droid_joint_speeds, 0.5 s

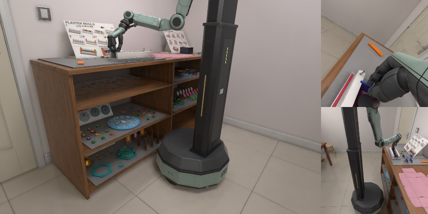R joints -34 11 91 30 -77 -47, 447 382 954, -4 3 -100, 15 99 2, 0, tips 19 46 149, 31 63 151, 8 66 150, -14 52 67. Torso joints 826. Base. Camera -679 1173 1045, 62 -70 -35, -74 -67 2

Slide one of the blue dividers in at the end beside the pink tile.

[0.00, 0.00, 0.00, 0.00, 0.00, 0.00, 0.94, -0.003, -0.032, 0.007, 0.004, 0.022, 0.005, 0.001, 0.019, 0.005, 0.000, 0.000, 0.000, 0.000, 0.000, 0.000, 0.000]
